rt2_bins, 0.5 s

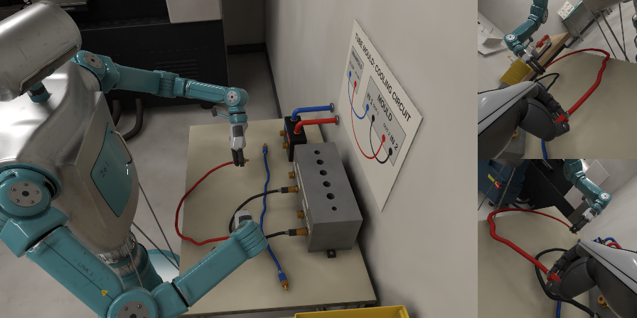R 477 -128 61, 3 9 -100, -1 100 9, 13, tips 15 33 124, 21 60 125, 4 61 125. L 475 175 61, 3 -9 -100, 0 100 -9, 12, tips 16 -32 124, 21 -59 125, 4 -58 125. Base. Camera 483 -639 921, -1 69 -72, 100 -5 -6

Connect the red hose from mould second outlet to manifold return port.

0 128 128 128 128 128 128 255 128 128 128 128 128 128 128 128 128 128 128 128 128 128 128 254 128 128 128 128 128 128 128 128 128 147 141 128
